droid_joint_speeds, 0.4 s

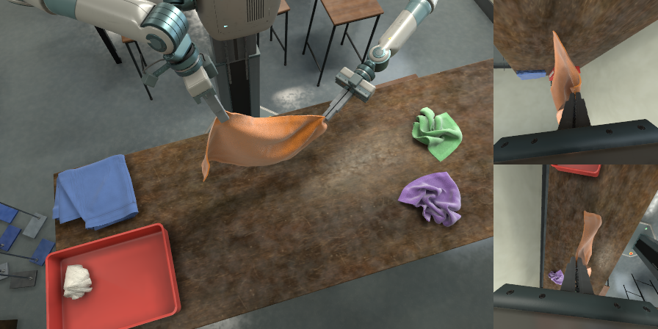R joints 144 41 -125 109 -53 63 138, 567 -171 558, 23 27 -94, -96 -7 -25, 3. L joints 67 76 -95 130 -27 3 -88, 514 180 309, 47 -83 -29, 87 49 2, 2. Torso joints 935. Base. Camera 1011 -206 1238, -40 8 -91, 27 96 -4

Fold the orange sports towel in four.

[-0.12, 0.24, 0.01, 0.12, 0.03, -0.15, -0.10, 1.00, 0.89, -0.05, -0.76, -0.05, -0.58, 0.24, 0.73, 1.00, 0.002, 0.000, 0.000, 0.000]
